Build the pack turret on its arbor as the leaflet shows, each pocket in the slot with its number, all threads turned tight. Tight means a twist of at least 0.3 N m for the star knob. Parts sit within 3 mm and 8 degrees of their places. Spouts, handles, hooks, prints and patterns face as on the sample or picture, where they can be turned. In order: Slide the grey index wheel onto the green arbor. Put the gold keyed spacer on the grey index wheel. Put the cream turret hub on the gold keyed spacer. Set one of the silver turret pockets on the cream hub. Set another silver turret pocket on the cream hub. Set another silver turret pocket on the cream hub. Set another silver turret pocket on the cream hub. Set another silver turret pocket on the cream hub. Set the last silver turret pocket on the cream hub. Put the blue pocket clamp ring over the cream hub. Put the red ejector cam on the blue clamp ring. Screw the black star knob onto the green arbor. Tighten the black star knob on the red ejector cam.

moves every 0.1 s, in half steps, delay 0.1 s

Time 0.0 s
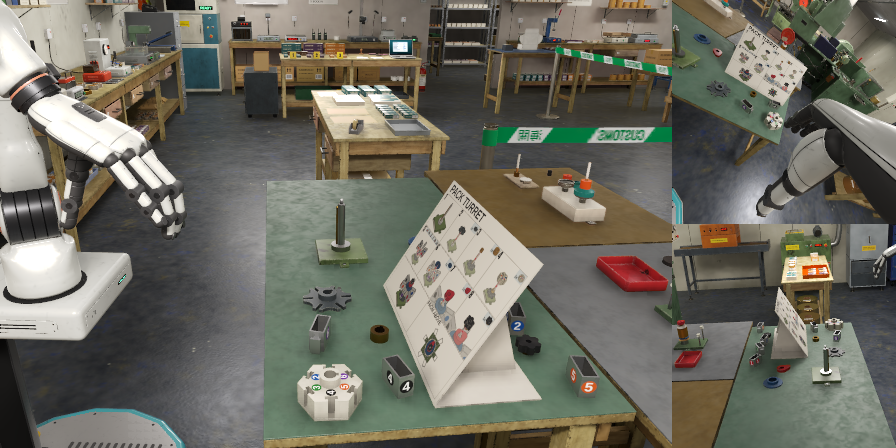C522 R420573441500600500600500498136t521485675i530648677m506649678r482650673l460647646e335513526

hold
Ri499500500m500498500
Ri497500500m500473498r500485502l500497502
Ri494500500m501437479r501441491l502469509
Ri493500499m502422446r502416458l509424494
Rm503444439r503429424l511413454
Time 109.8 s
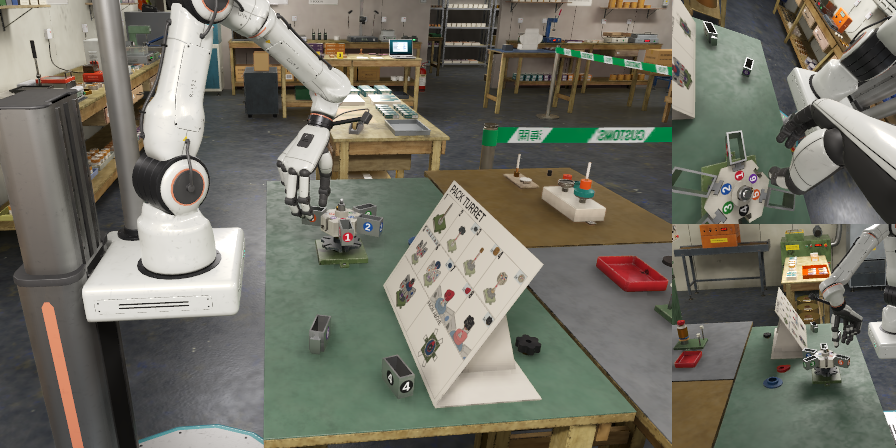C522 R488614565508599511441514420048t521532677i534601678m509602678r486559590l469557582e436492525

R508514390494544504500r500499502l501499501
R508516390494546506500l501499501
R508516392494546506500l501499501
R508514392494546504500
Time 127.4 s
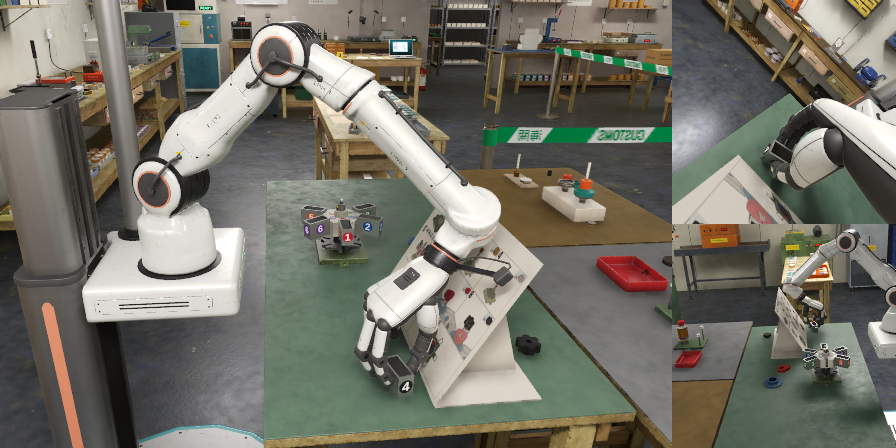C522 R529642445500600500408500461031t522541676i533593677m509593677r486557593l470555584e479516489

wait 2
R498500502t500505500i500497500m500495500
R498502502
Rt500505500i500497500m500495500
Rt500499500i500497500m500499500
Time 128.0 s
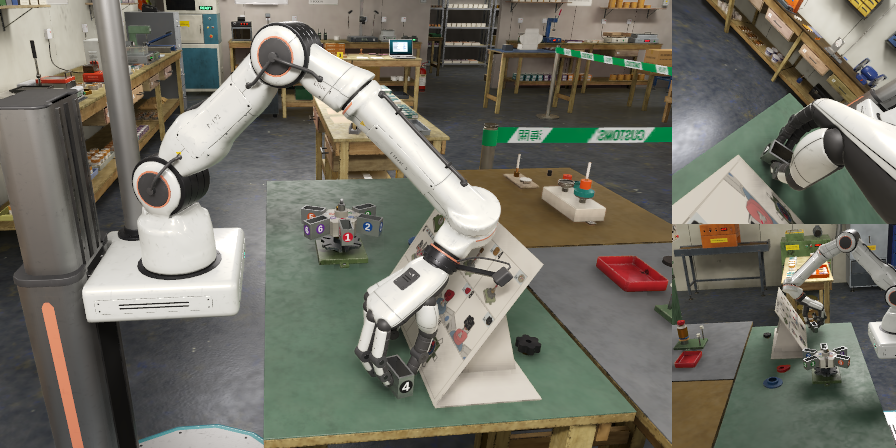C522 R529643446500600500408500461029t521542677i533593678m509591678r486557593l470556585e479516489

Ri500497501
Ri500496501
Ri500495500
R498496500t501507499i500497499m500497499
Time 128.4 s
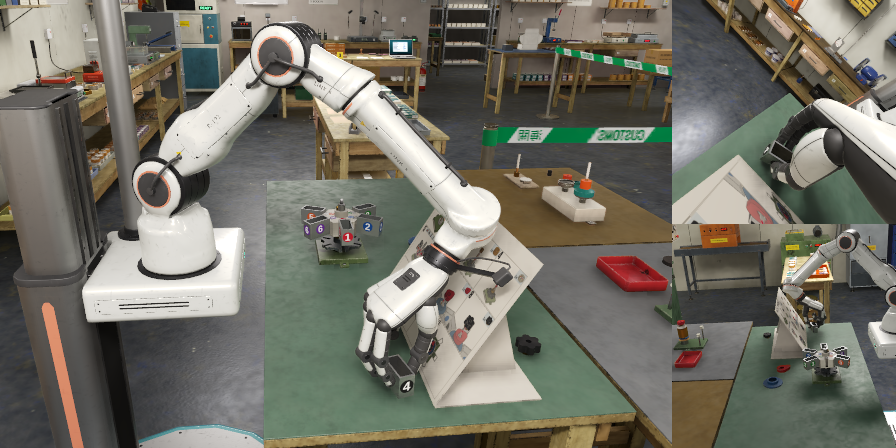C522 R529643446500600500408500461028t521540677i533590679m509590678r486557593l470556585e479516489

R498486500t502522494i499491496m499490496r499500497l500500497
R496474504t504535488i498485494m499484493r500500496l501500496
R495454520500492500500t504537486i497482493m499483492r500500496l501501496
R491440541500482500500i497481494m499482493r500500496l501501496
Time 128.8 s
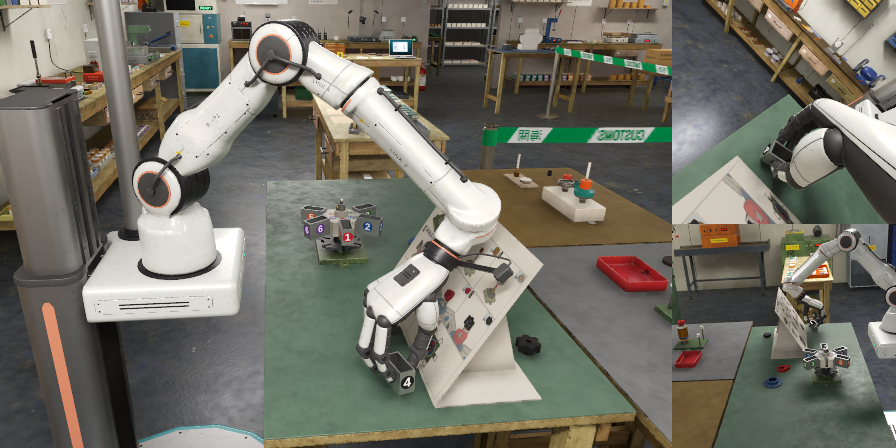C522 R529640446500600500408500461024t521543676i534588678m509589677r486557591l470556582e478514489

R487440571500472500500r500500496l501501496
R481450593500464502500r500501496
R481458601500460502500m499483492r500501496l500501497
R481464601500456500500
